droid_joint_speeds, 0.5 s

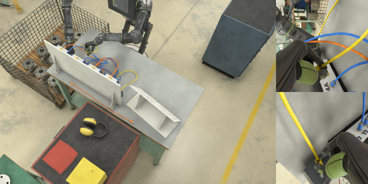R joints 88 37 -120 79 64 -23 -51, 644 -226 859, 74 -34 -58, 0 87 -50, 2, tips 15 34 124, 16 58 126, 6 44 66, -10 41 58, -21 40 53. L joints 87 21 -109 97 39 -33 0, 542 -41 920, 67 5 -74, 2 100 9, 0, tips 14 -40 124, 17 -51 125, 7 -45 63, -10 -43 56, -22 -42 51. Torso joints 448. Base. Camera 1389 955 2550, -42 -24 -88, -54 84 3

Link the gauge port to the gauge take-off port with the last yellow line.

[-0.01, -0.12, -0.03, -0.23, 0.34, 0.06, -0.30, 1.00, 0.003, 0.014, -0.008, 0.003, -0.015, -0.010, 0.000, 0.002, -0.004, -0.002, 0.002, -0.002, -0.002, 0.004, -0.003, 0.00, -0.01, -0.01, -0.03, 0.02, 0.02, -0.01, 1.00, 0.000, 0.000, 0.000, 0.000, 0.000, 0.000, 0.000, 0.000, 0.000, 0.000, 0.000, 0.000, 0.000, 0.000, 0.000, 0.000, -0.001, 0.000, -0.002]
